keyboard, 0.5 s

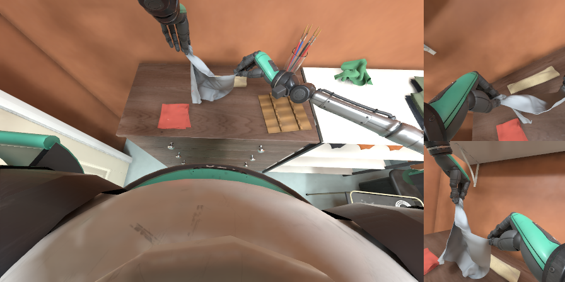R 93 369 419, -69 63 36, -19 -63 75, 0, tips 13 42 125, 23 50 125, 4 50 126, -12 47 122, -27 49 109. L -80 292 434, 6 100 5, 10 5 -99, 0, tips 13 -37 125, 22 -48 125, 4 -48 126, -12 -47 122, -28 -49 109. Base. Head 6 66. Camera 721, 0 92 38, 100 0 0

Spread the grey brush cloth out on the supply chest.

R> a1 r1 k3 q8 l10 L> d1 f1 s5 k1 e3 j1
